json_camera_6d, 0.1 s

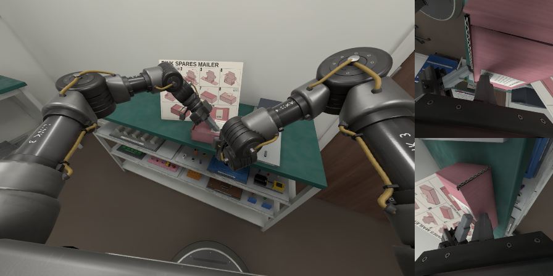R 43 7 593, -24 -20 95, -18 97 16, 0. L 38 -43 612, 66 68 32, 33 -65 69, 0. Base. Head 6 46. Camera 485, 0 -70 -71
{"right": {"position": [0.043, 0.007, 0.593], "rotation": [0.955, 0.134, 0.265, -0.181, 0.970, 0.162], "gripper": 0.000}, "left": {"position": [0.038, -0.043, 0.612], "rotation": [-0.677, 0.346, 0.650, 0.331, -0.645, 0.689], "gripper": 0.000}, "base": [0.000, 0.000, 0.000], "head": [0.107, 0.796]}

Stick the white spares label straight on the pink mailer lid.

{"right": {"position": [0.044, 0.006, 0.595], "rotation": [0.955, 0.135, 0.265, -0.182, 0.970, 0.159], "gripper": 0.000}, "left": {"position": [0.038, -0.038, 0.614], "rotation": [-0.681, 0.347, 0.645, 0.335, -0.636, 0.696], "gripper": 0.000}, "base": [0.000, 0.000, 0.001], "head": [0.107, 0.795]}
